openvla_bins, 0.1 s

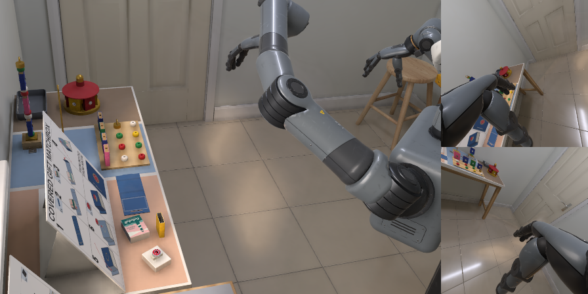R 550 -233 1785, -8 81 58, -82 -38 42, 96, tips 17 -13 122, 29 106 123, 6 107 125, -18 107 121. L 94 -223 1532, -8 81 58, 82 38 -42, 96, tips 17 13 122, 29 -106 123, 6 -107 125, -18 -107 121. Base. Camera 1781, 8 -81 -58

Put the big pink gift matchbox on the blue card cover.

128 128 128 128 128 128 255 128 128 128 128 128 128 128 128 128 128 128 128 128 128 128 128 128 128 255 128 128 128 128 128 128 128 128 128 128 128 128 131 128 132
